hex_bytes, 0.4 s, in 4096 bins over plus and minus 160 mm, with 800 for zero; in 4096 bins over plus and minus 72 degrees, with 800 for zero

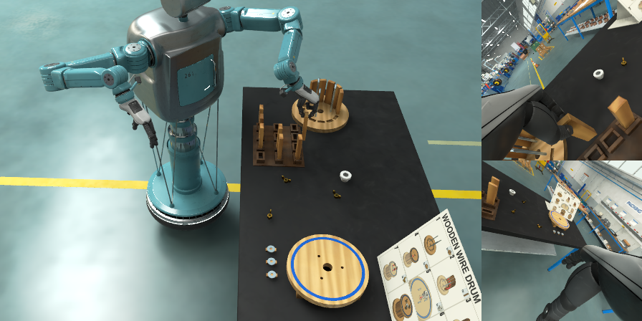R -312 1054 1213, 0 100 0, 69 0 -72, 96, tips 15 -12 123, 21 106 124, 4 106 125. L 293 1138 1449, 0 100 0, -99 0 10, 3, tips 15 -33 124, 16 -57 125, 6 -44 68. Base. Camera 2157, 2 69 72, 100 -2 0

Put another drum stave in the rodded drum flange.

8008008008008008000008008008008008008008008008004955517E87FF80991BFFF8008008008008008008017FE7D7800800800
